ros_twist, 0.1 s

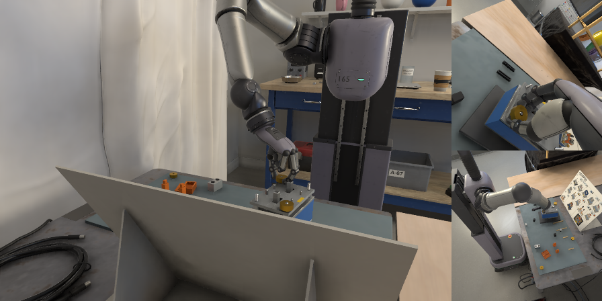R 446 -92 869, 0 0 -100, 27 96 0, 17, tips 12 24 104, 21 54 105, 5 53 105, -8 36 47. Base. Camera 1099 101 1146, -85 -43 -31, -45 89 0

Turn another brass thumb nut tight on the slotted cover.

twist: {linear: {x: 0.000, y: 0.000, z: 0.000}, angular: {x: 0.03, y: 0.01, z: -1.99}}
gripper: {position: 0.002}
thumb: {thumb_x: 0.000, thumb_y: 0.000, thumb_z: 0.000}
index: {index_x: 0.000, index_y: 0.000, index_z: 0.000}
middle: {middle_x: 0.000, middle_y: 0.000, middle_z: 0.000}
ring: {ring_x: 0.000, ring_y: 0.000, ring_z: 0.000}
cmd_vel: {linear: {x: 0.000, y: 0.000}, angular: {z: 0.00}}
